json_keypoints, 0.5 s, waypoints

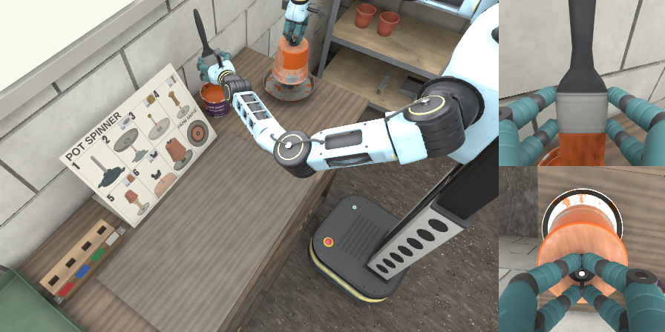R 592 -61 233, 0 0 -100, -24 97 0, 0, tips 18 -7 130, 19 7 130, -19 7 131, -19 -7 131. L 753 183 201, 89 -38 -25, -37 -93 6, 44, tips 19 30 131, 19 -30 131, -19 -30 130, -19 30 131. Base. Camera 83 757 935, 35 -40 -85, -76 -65 -1
{"right": {"points": [591.7, -61.6, 353.2, 594.2, -71.1, 233.2, 589.4, -51.7, 233.2], "thumb": [18.3, -7.0, 130.4], "index": [18.6, 7.0, 130.4], "middle": [-18.6, 6.9, 131.0], "ring": [-18.6, -6.9, 130.9]}, "left": {"points": [645.9, 228.5, 230.2, 741.1, 153.5, 202.7, 765.1, 213.0, 198.6], "thumb": [18.6, 30.2, 130.6], "index": [18.6, -30.3, 130.8], "middle": [-18.6, -30.0, 130.4], "ring": [-18.6, 30.4, 130.9]}, "base": [0.0, 0.0, 0.000]}

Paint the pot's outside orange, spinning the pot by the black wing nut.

{"right": {"points": [591.3, -61.2, 354.5, 583.3, -67.9, 234.6, 598.9, -55.4, 234.5], "thumb": [18.3, 13.3, 119.1], "index": [18.6, -25.4, 107.0], "middle": [-18.6, -27.1, 105.6], "ring": [-18.6, 26.0, 107.7]}, "left": {"points": [597.2, 213.8, 218.6, 695.0, 141.7, 203.2, 709.5, 183.0, 180.6], "thumb": [18.7, 7.0, 123.9], "index": [18.6, 7.0, 114.2], "middle": [-18.6, 7.2, 115.0], "ring": [-18.6, -6.0, 116.1]}, "base": [0.0, -0.1, 0.000]}
